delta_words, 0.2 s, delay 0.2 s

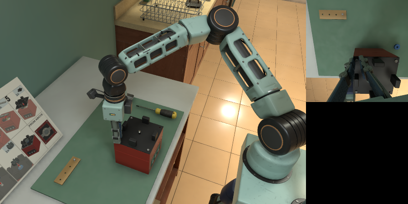R -93 691 584, 0 100 -1, 9 1 100, 16. Base. Camera 855, 3 67 74, 100 -5 0

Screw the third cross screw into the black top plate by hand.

R right 0 cw 20 close 16
